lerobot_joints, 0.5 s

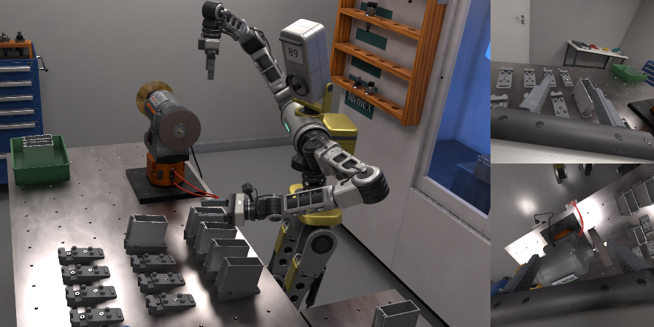R joints 145 17 -104 64 -43 115 -128, 391 -98 494, 0 0 -100, 0 100 0, 110. L joints 59 108 -90 133 -58 -28 -38, 421 376 208, 98 -15 -12, -14 -99 3, 70. Torso joints 480. Base. Camera 531 1754 1010, -14 -90 -42, -99 12 8
{"right_j1.pos": 144.8, "right_j2.pos": 16.8, "right_j3.pos": -104.2, "right_j4.pos": 64.1, "right_j5.pos": -42.8, "right_j6.pos": 114.7, "right_j7.pos": -128.5, "right_grip.pos": 100, "left_j1.pos": 58.9, "left_j2.pos": 108.2, "left_j3.pos": -89.9, "left_j4.pos": 133.5, "left_j5.pos": -58.0, "left_j6.pos": -28.5, "left_j7.pos": -38.3, "left_grip.pos": 64, "t1.pos": 479.8, "forward.pos": 0.0, "left.pos": 0.0, "turn_left.pos": 0.0}

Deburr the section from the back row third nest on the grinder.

{"right_j1.pos": 144.8, "right_j2.pos": 16.8, "right_j3.pos": -104.2, "right_j4.pos": 64.1, "right_j5.pos": -42.8, "right_j6.pos": 114.7, "right_j7.pos": -128.5, "right_grip.pos": 100, "left_j1.pos": 51.6, "left_j2.pos": 104.2, "left_j3.pos": -108.0, "left_j4.pos": 138.3, "left_j5.pos": -61.0, "left_j6.pos": -67.6, "left_j7.pos": -45.2, "left_grip.pos": 64, "t1.pos": 479.8, "forward.pos": 0.0, "left.pos": 0.0, "turn_left.pos": 0.0}
